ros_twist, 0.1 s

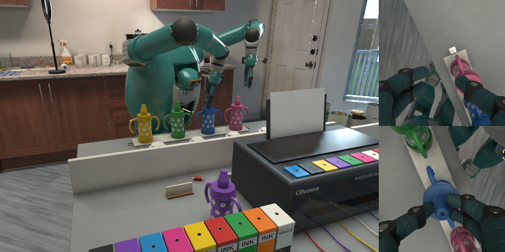R 266 6 166, -16 -12 -98, -67 74 1, 15, tips 0 -18 144, 12 12 146, -12 16 146. L 344 231 229, 0 1 -100, 59 -80 0, 35, tips 0 26 145, 12 -26 147, -12 -26 147. Base. Camera 1010 -960 491, -63 70 -35, 74 67 0

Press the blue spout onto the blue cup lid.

right_twist: {linear: {x: 0.000, y: 0.002, z: -0.004}, angular: {x: 0.00, y: 0.00, z: 0.00}}
right_gripper: {position: 0.000}
right_thumb: {thumb_x: 0.000, thumb_y: 0.000, thumb_z: 0.000}
right_index: {index_x: 0.000, index_y: 0.000, index_z: 0.000}
right_middle: {middle_x: 0.000, middle_y: 0.000, middle_z: 0.000}
left_twist: {linear: {x: 0.000, y: 0.000, z: 0.000}, angular: {x: 0.00, y: 0.00, z: 0.00}}
left_gripper: {position: 0.035}
left_thumb: {thumb_x: 0.000, thumb_y: 0.000, thumb_z: 0.000}
left_index: {index_x: 0.000, index_y: 0.000, index_z: 0.000}
left_middle: {middle_x: 0.000, middle_y: 0.000, middle_z: 0.000}
cmd_vel: {linear: {x: 0.000, y: 0.000}, angular: {z: 0.00}}
